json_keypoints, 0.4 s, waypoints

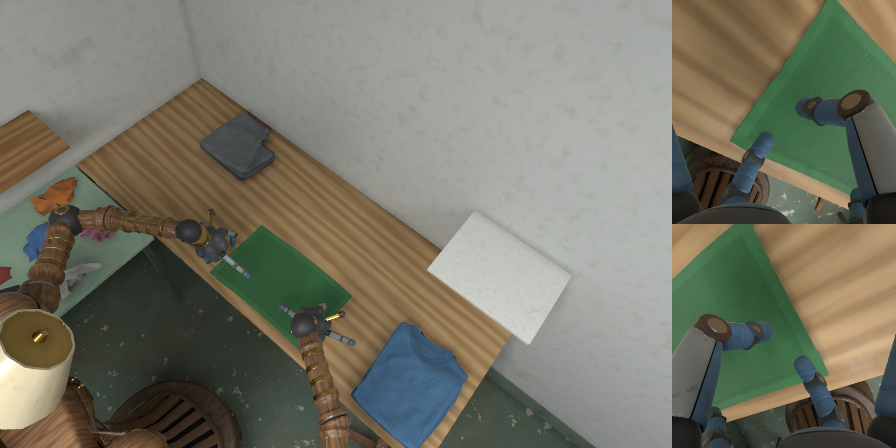R 697 -233 903, 33 9 -94, -91 -22 -35, 42, tips 0 -31 179, 146 0 158, 0 31 179, -140 0 163. L 685 221 905, 34 -5 -94, 93 -11 34, 42, tips 0 31 179, 146 0 157, 0 -31 179, -146 0 157. Base. Camera 303 -539 2520, 41 28 -87, 65 -76 6
{"right": {"points": [656.9, -244.2, 1015.9, 725.4, -226.1, 914.2, 668.7, -239.8, 892.6], "thumb": [0.0, -30.8, 179.0], "index": [145.5, 0.1, 157.9], "middle": [0.1, 31.0, 178.6], "ring": [-140.1, 0.1, 162.7]}, "left": {"points": [644.1, 227.7, 1017.6, 713.6, 218.1, 915.4, 655.7, 224.7, 894.2], "thumb": [0.0, 30.9, 178.9], "index": [145.7, 0.0, 157.3], "middle": [-0.1, -30.7, 178.6], "ring": [-145.6, -0.1, 157.1]}, "base": [0.0, 0.0, 0.000]}

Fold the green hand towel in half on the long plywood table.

{"right": {"points": [780.0, -223.9, 1011.9, 826.2, -227.2, 896.9, 765.3, -218.8, 888.9], "thumb": [0.0, -30.9, 179.0], "index": [145.6, 0.1, 157.8], "middle": [0.1, 31.1, 178.6], "ring": [-145.7, 0.1, 157.0]}, "left": {"points": [771.3, 218.3, 1013.4, 817.3, 225.6, 898.6, 757.4, 213.4, 890.4], "thumb": [0.0, 31.0, 178.9], "index": [145.8, 0.0, 157.2], "middle": [-0.1, -30.8, 178.6], "ring": [-145.9, -0.1, 157.1]}}
